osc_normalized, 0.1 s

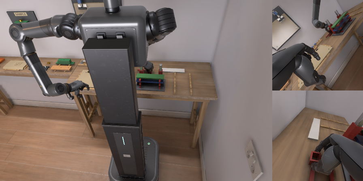R 521 -110 826, 36 -6 -93, -28 -96 -5, 13, tips 16 24 123, 25 63 125, 6 44 72, -13 40 64. L 102 303 943, 30 -7 -95, -86 41 -30, 32, tips 17 -13 123, 26 -79 125, 6 -44 75, -13 -40 67. Base. Camera -735 -212 1772, 72 13 -68, 11 -99 -7

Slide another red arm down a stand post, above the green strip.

[0.000, 0.001, 0.003, 0.000, 0.000, 0.000, 1.00, 0.000, 0.000, 0.000, -0.001, -0.007, -0.003, 0.000, 0.000, -0.006, 0.000, 0.000, -0.006, 0.000, 0.000, 0.000, 0.000, 0.000, 0.000, 0.34, 0.000, 0.000, 0.000, 0.000, 0.000, 0.000, 0.000, 0.000, 0.000, 0.000, 0.000, 0.000, 0.000, 0.000, 0.000]
